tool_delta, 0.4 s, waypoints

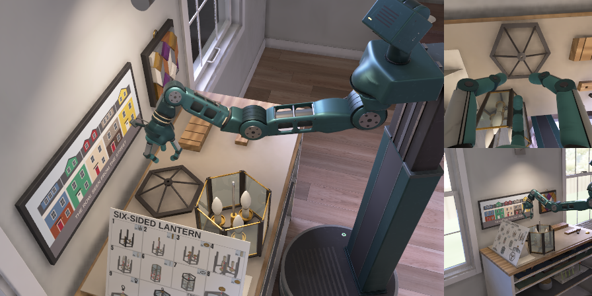R -224 1053 1007, -1 100 6, 77 -3 63, 45, tips 0 -31 152, 26 15 152, -27 15 152. Base. Camera 2116, -2 71 70, 100 3 0

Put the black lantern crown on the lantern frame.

R501499587500499499501t500500500i500500500m500500500 B500500500
